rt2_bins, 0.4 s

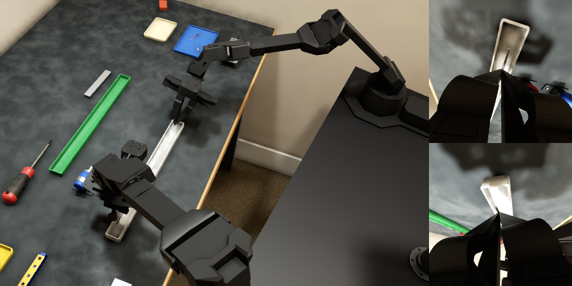R 516 10 51, 8 60 -80, -95 -18 -24, 1. L 469 298 46, 2 -14 -99, 98 18 -1, 2. Camera 110 653 924, 25 -57 -78, -86 -50 9

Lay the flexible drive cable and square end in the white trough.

0 128 129 122 128 127 128 255 126 129 123 128 128 128 255
